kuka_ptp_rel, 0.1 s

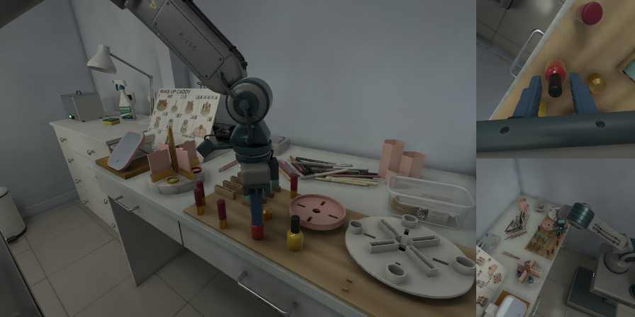R joints -19 52 -47 114 59 42 -14, 499 -139 69, 0 -1 -100, 78 63 0, 34. Torso joints 512. Base. Camera 177 -368 349, 72 59 -37, 61 -79 -7

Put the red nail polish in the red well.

PTP_REL {A1 0.03, A2 0.02, A3 0.05, A4 0.01, A5 0.02, A6 -0.01, A7 -0.03}
GRIP(0.3)
